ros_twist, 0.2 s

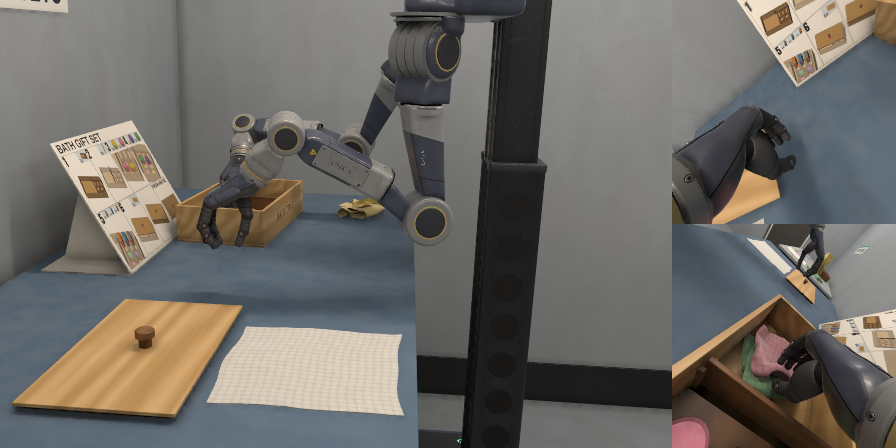R 505 -202 51, -1 17 -99, -5 98 17, 23, tips 15 28 124, 21 66 125, 4 66 125, -13 66 121, -28 68 109. L 431 248 108, 0 -5 -100, -100 1 0, 24, tips 15 -27 124, 21 -66 125, 4 -67 125, -12 -66 122, -27 -69 109. Base. Camera 120 1487 475, 8 -96 -26, -100 -9 2

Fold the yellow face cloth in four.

right_twist: {linear: {x: 0.001, y: -0.005, z: 0.039}, angular: {x: -0.07, y: 0.02, z: 0.00}}
right_gripper: {position: 0.026}
right_thumb: {thumb_x: 0.000, thumb_y: 0.000, thumb_z: 0.000}
right_index: {index_x: 0.000, index_y: 0.000, index_z: 0.000}
right_middle: {middle_x: 0.000, middle_y: 0.000, middle_z: 0.000}
right_ring: {ring_x: 0.000, ring_y: 0.000, ring_z: 0.000}
right_little: {little_x: 0.000, little_y: 0.000, little_z: 0.000}
left_twist: {linear: {x: 0.000, y: 0.000, z: 0.000}, angular: {x: 0.00, y: 0.00, z: 0.00}}
left_gripper: {position: 0.024}
left_thumb: {thumb_x: 0.000, thumb_y: 0.000, thumb_z: 0.000}
left_index: {index_x: 0.000, index_y: 0.000, index_z: 0.000}
left_middle: {middle_x: 0.000, middle_y: 0.000, middle_z: 0.000}
left_ring: {ring_x: 0.000, ring_y: 0.000, ring_z: 0.000}
left_little: {little_x: 0.000, little_y: 0.000, little_z: 0.000}
cmd_vel: {linear: {x: 0.000, y: 0.000}, angular: {z: 0.00}}
